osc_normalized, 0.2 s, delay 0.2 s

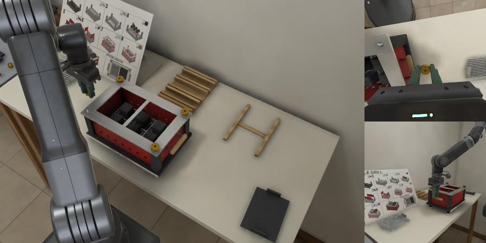R 422 355 123, 0 0 -100, 5 100 1, 25. Base. Camera -95 -343 984, 53 33 -78, 55 -84 2

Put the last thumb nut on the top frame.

[-0.047, -0.042, 0.074, 0.004, 0.004, 0.596, 0.99, 0.000, 0.000, 0.000]
